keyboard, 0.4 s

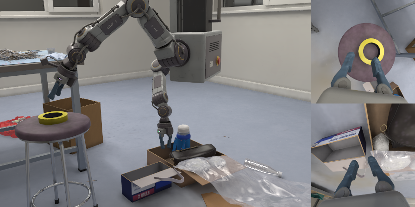R 39 624 1500, 1 97 -24, 82 13 56, 23. L -384 254 1140, -54 84 8, 12 -2 99, 40. Base. Camera 828, -1 26 97, 100 2 0

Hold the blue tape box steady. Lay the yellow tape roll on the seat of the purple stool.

L> r1
